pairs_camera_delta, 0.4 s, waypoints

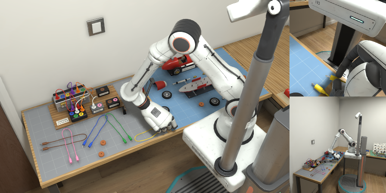R 115 141 1570, 25 44 86, 72 50 -47, 0, tips 25 52 154, 26 78 156, 10 64 89, -14 61 80, -31 59 72. Base. Camera 1269, -1 -69 -73

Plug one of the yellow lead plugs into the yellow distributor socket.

position x=-9 y=-51 z=-44 rotation rx=+0.0 ry=+0.4 rz=-0.4 grip=+1 thumb thumb_x=+1 thumb_y=+5 thumb_z=-2 index index_x=+1 index_y=-5 index_z=-3 middle middle_x=+0 middle_y=+0 middle_z=+1 ring ring_x=+0 ring_y=+0 ring_z=+0 little little_x=+1 little_y=+0 little_z=+0 | base forward=+0 left=+0 turn_left=+0.0
